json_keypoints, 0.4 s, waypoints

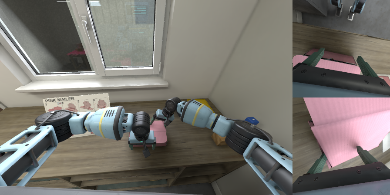R 529 -66 106, -1 35 -94, -4 93 35, 95. L 354 30 146, 0 0 -100, -5 100 0, 104. Base. Camera 116 3 679, 78 3 -63, 3 -100 0
{"right": {"points": [529.8, -108.3, 218.1, 531.2, -119.8, 85.5, 526.1, -12.3, 126.0]}, "left": {"points": [353.5, 30.4, 266.1, 350.7, 92.1, 146.0, 356.9, -31.4, 146.1]}, "base": [0.0, 0.0, 0.000]}

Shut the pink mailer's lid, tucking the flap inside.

{"right": {"points": [528.1, -114.7, 203.9, 529.2, -120.8, 70.8, 524.2, -14.4, 116.3]}, "left": {"points": [404.8, 32.4, 246.8, 374.0, 92.4, 129.8, 379.4, -31.2, 130.5]}}
